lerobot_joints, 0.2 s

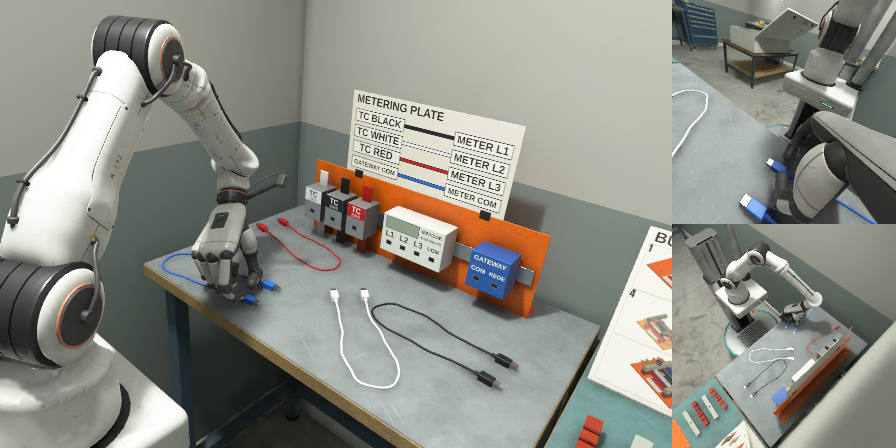R joints -27 38 94 -44 106 165, 483 117 16, 10 -33 -94, -95 -32 1, 9, tips 24 45 155, 25 89 157, 9 62 105, -14 57 94, -31 55 85. Torso joints 512. Base. Camera -101 -543 596, 72 55 -42, 63 -77 8
{"j1.pos": -26.8, "j2.pos": 38.5, "j3.pos": 94.5, "j4.pos": -44.3, "j5.pos": 106.1, "j6.pos": 165.5, "grip.pos": 7, "thumb_x.pos": 24.4, "thumb_y.pos": 44.7, "thumb_z.pos": 154.6, "index_x.pos": 24.7, "index_y.pos": 89.0, "index_z.pos": 156.9, "middle_x.pos": 8.8, "middle_y.pos": 62.0, "middle_z.pos": 105.4, "ring_x.pos": -14.2, "ring_y.pos": 56.9, "ring_z.pos": 93.6, "little_x.pos": -30.5, "little_y.pos": 55.3, "little_z.pos": 84.7, "t1.pos": 512.5, "forward.pos": 0.0, "left.pos": 0.0, "turn_left.pos": 0.0}

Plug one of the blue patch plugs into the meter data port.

{"j1.pos": -26.8, "j2.pos": 38.7, "j3.pos": 94.8, "j4.pos": -43.7, "j5.pos": 105.4, "j6.pos": 166.2, "grip.pos": 7, "thumb_x.pos": 24.4, "thumb_y.pos": 44.6, "thumb_z.pos": 154.7, "index_x.pos": 24.3, "index_y.pos": 88.6, "index_z.pos": 156.7, "middle_x.pos": 8.7, "middle_y.pos": 62.3, "middle_z.pos": 105.9, "ring_x.pos": -14.2, "ring_y.pos": 56.9, "ring_z.pos": 93.7, "little_x.pos": -30.2, "little_y.pos": 55.3, "little_z.pos": 84.8, "t1.pos": 512.5, "forward.pos": 0.0, "left.pos": -0.1, "turn_left.pos": 0.0}
